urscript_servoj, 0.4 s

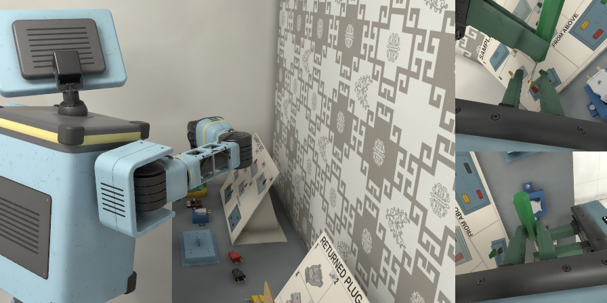R joints 101 11 -95 73 -89 85 22, 524 -33 146, 0 -1 -100, -64 77 -1, 17. L joints 37 20 -45 94 -143 10 -77, 555 1 123, 71 -70 -3, -23 -20 -95, 25. Torso joints 500. Base. Camera -632 -897 812, 79 51 -35, 55 -84 1
servoj([1.7623, 0.1925, -1.6624, 1.2688, -1.5619, 1.4811, 0.3804]) # right
rq_move(215) # right
servoj([0.6393, 0.3526, -0.7774, 1.6440, -2.5001, 0.1663, -1.3492]) # left
rq_move(198) # left
set_torso([0.500])
set_base([0.000, 0.000, 0.0000])

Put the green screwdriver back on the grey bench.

servoj([1.7629, 0.1916, -1.6624, 1.2700, -1.5620, 1.4820, 0.3823]) # right
rq_move(255) # right
servoj([0.6024, 0.3873, -0.7603, 1.6983, -2.5003, 0.1723, -1.3469]) # left
rq_move(185) # left
set_base([0.000, 0.000, 0.0001])
